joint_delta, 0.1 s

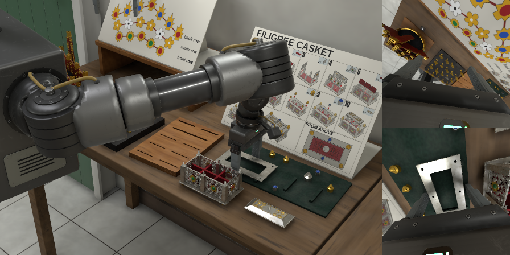R joints 99 25 -117 89 -67 9 50, 569 -228 18, 0 0 -100, -97 -24 0, 90. L joints 143 26 -143 96 -62 43 -173, 535 318 288, 0 0 -100, 64 -77 0, 110. Torso joints 620. Base. Camera -223 -975 788, 54 66 -52, 78 -63 1

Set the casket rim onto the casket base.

R500500500499500501497452 B500500500
